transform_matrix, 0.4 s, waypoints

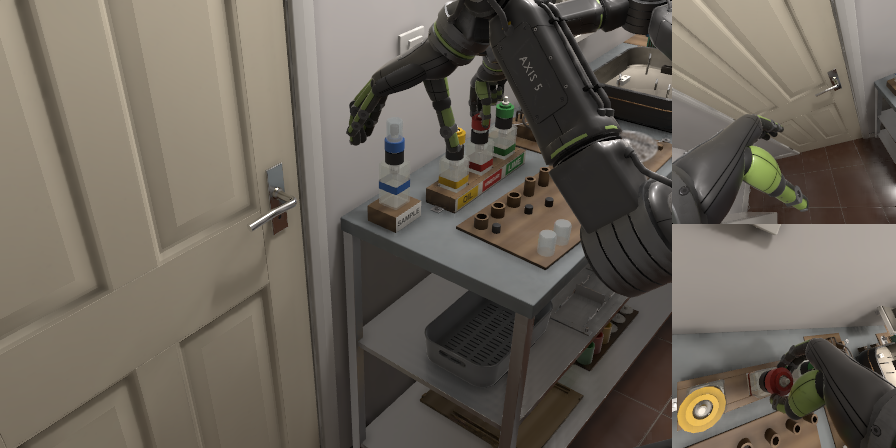R 533 -345 162, -11 19 -98, 48 -85 -22, 35, tips 14 22 124, 24 72 125, 6 71 125, -10 40 58, -21 40 53. L 462 338 442, 0 0 -100, -100 0 0, 96, tips 15 12 123, 21 -106 124, 4 -106 125, -13 -107 122, -28 -104 102. Base. Camera 190 1091 831, 38 -75 -54, -90 -42 -4
right matrix: 0.870 0.480 -0.110 0.533 0.493 -0.850 0.186 -0.345 -0.004 -0.216 -0.976 0.162; gripper: 0.035; thumb: 0.014 0.022 0.124; index: 0.024 0.072 0.125; middle: 0.006 0.071 0.125; ring: -0.010 0.040 0.058; little: -0.021 0.040 0.053
left matrix: 0.001 -1.000 -0.003 0.462 -1.000 -0.001 -0.003 0.338 0.003 0.003 -1.000 0.442; gripper: 0.096; thumb: 0.015 0.012 0.123; index: 0.021 -0.106 0.124; middle: 0.004 -0.106 0.125; ring: -0.013 -0.107 0.122; little: -0.028 -0.104 0.102
base: 0.000 0.000 0.000

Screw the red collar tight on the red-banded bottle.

right matrix: 0.940 -0.337 0.058 0.534 -0.342 -0.918 0.202 -0.345 -0.015 -0.210 -0.978 0.161; gripper: 0.021; thumb: 0.017 0.044 0.119; index: 0.023 0.060 0.123; middle: 0.006 0.061 0.121; ring: -0.010 0.041 0.057; little: -0.021 0.040 0.052
left matrix: 0.001 -1.000 -0.003 0.463 -1.000 -0.001 -0.004 0.338 0.004 0.003 -1.000 0.442
